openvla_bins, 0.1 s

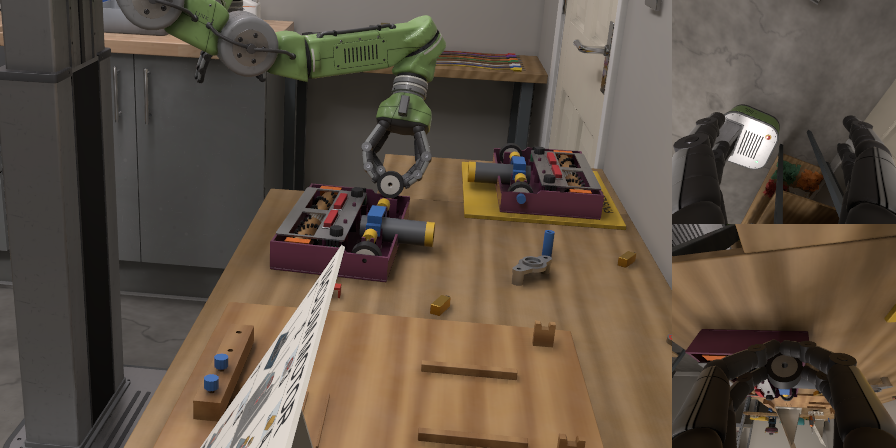R 95 -74 1545, -19 96 -18, 98 17 -14, 0, tips 18 -10 141, 18 3 139, -18 26 146, -18 -26 146. L -253 -355 2188, -4 94 35, 96 -6 29, 126, tips 18 74 147, 18 -74 147, -18 -74 147, -18 74 147. Base. Camera 524, 4 -94 -35

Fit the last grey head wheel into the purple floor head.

128 128 128 128 128 128 50 128 125 129 128 132 129 128 132 130 128 124 130 128 128 128 128 128 128 255 128 128 128 128 128 128 128 128 128 128 128 128 128 128 128
